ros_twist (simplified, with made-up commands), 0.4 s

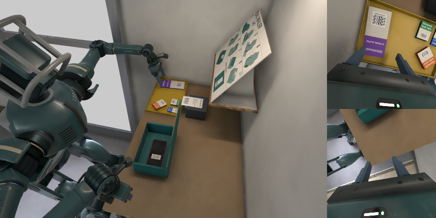R 375 -218 934, 6 20 -98, 97 -26 0, 60. L 404 545 866, 41 -2 -91, -3 -100 1, 86. Base. Camera 565 -461 1637, -10 69 -72, 99 15 0

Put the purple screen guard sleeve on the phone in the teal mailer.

right_twist: {linear: {x: 0.000, y: 0.000, z: 0.000}, angular: {x: 0.00, y: 0.00, z: 0.00}}
right_gripper: {position: 0.060}
left_twist: {linear: {x: 0.001, y: 0.012, z: -0.044}, angular: {x: 0.00, y: 0.02, z: 0.06}}
left_gripper: {position: 0.086}
cmd_vel: {linear: {x: 0.000, y: 0.000}, angular: {z: 0.000}}
